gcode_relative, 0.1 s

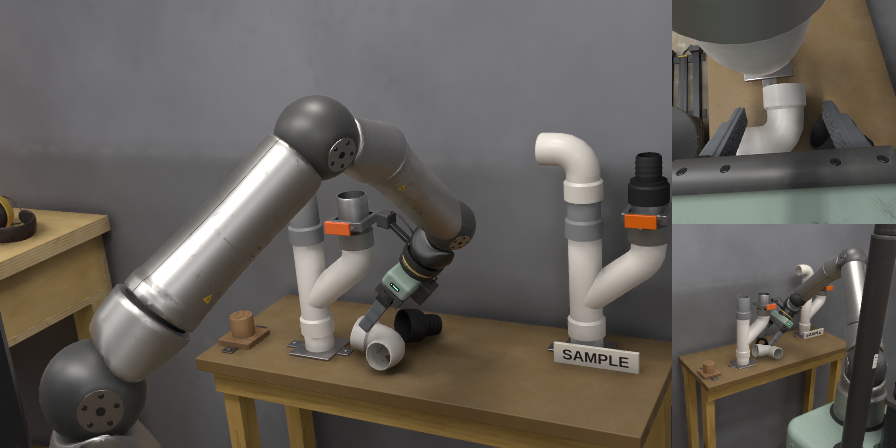R 608 -59 842, 10 65 -75, 99 -7 7, 80. Base. Camera -580 -723 1431, 81 50 -30, 49 -86 -11

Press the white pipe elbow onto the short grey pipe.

G91 G1 X0.2 Y0.0 Z-0.4
